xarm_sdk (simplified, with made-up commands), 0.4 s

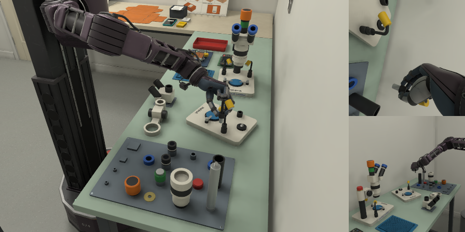R 618 -235 179, 36 -76 -54, 90 43 -1, 12, tips 13 25 104, 20 50 105, 5 50 105, -8 36 47, -18 35 43. Base. Camera 672 -918 651, -23 78 -59, 96 28 0
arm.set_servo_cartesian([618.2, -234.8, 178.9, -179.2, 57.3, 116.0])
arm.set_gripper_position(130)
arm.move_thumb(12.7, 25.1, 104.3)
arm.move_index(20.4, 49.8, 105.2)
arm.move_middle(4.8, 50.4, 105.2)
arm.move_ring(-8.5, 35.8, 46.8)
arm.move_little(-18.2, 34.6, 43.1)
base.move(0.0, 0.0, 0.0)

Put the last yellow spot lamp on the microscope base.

arm.set_servo_cartesian([644.3, -136.0, 156.7, -179.8, 57.3, 121.4])
arm.set_gripper_position(2)
arm.move_thumb(13.7, 36.5, 101.2)
arm.move_index(19.4, 44.7, 103.4)
arm.move_middle(5.2, 44.4, 103.1)
arm.move_ring(-8.9, 35.2, 47.0)
arm.move_little(-17.8, 34.7, 43.2)
base.move(-0.2, 0.2, 0.0)
